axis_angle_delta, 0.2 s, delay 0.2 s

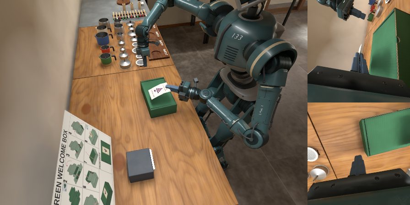R 450 -288 942, 1 13 -99, 3 99 13, 0. L 388 -47 941, 73 -68 -6, -8 0 -100, 0. Base. Camera 692 709 1685, -19 -66 -73, -95 30 -2

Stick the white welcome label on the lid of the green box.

right position: 0.0 0.0 0.0; gripper: 0.1
left position: -1.6 -7.3 -2.7; rotation: 0.00 0.00 1.00 0.5; gripper: 0.0
base: 0.0 0.0 0.0
